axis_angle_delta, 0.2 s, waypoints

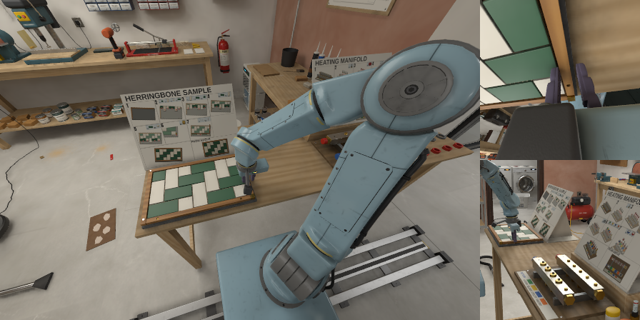R 362 54 35, 8 0 -100, -1 -100 0, 23. Base. Head -15 47. Camera 17 165 533, 66 -17 -73, -25 -97 0

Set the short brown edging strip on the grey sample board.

position: -0.1 -0.2 1.5; rotation: 0.20 -0.18 -0.96 0.1
base: 0.0 0.0 0.0
